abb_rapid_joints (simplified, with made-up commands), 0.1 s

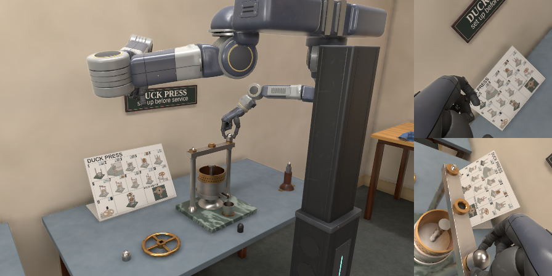R joints 60 57 -91 85 76 -54 -32, 512 -191 339, 0 0 -100, 62 79 0, 13, tips 14 27 124, 16 66 125, 6 45 63, -10 43 56, -22 42 51. L joints 69 83 -81 106 74 -65 20, 503 257 527, 0 0 -100, -95 30 0, 29, tips 16 -17 107, 16 -77 108, 6 -44 74, -9 -40 66, -21 -39 60. Torso joints 836. Base. Camera -518 770 740, 75 -60 -28, -62 -78 2
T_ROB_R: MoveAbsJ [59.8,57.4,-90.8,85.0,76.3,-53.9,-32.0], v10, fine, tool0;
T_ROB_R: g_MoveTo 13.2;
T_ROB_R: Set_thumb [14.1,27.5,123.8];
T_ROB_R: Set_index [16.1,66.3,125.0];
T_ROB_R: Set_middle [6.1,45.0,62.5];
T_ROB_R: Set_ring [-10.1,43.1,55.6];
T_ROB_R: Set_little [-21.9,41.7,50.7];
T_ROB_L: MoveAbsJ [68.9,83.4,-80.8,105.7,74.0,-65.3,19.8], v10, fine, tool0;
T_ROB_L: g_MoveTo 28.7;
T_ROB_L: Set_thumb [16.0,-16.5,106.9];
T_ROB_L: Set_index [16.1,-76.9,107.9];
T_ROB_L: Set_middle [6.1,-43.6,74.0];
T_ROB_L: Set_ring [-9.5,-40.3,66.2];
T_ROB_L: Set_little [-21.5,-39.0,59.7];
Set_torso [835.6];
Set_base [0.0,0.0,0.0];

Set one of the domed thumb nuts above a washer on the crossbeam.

T_ROB_R: MoveAbsJ [62.7,52.7,-92.6,93.3,51.9,-52.9,1.5], v400, fine, tool0;
T_ROB_R: g_MoveTo 0.0;
T_ROB_R: Set_thumb [17.3,47.3,117.7];
T_ROB_R: Set_index [18.1,46.9,118.6];
T_ROB_R: Set_middle [6.1,45.1,62.5];
T_ROB_R: Set_ring [-10.2,43.4,55.4];
T_ROB_R: Set_little [-21.4,41.3,51.0];
T_ROB_L: MoveAbsJ [68.8,83.4,-80.8,105.6,74.0,-65.3,19.8], v10, fine, tool0;
T_ROB_L: Set_thumb [15.5,-17.1,107.2];
T_ROB_L: Set_index [16.2,-76.9,107.9];
T_ROB_L: Set_middle [6.2,-43.6,73.3];
T_ROB_L: Set_ring [-9.5,-40.3,66.3];
T_ROB_L: Set_little [-21.4,-39.1,59.7];
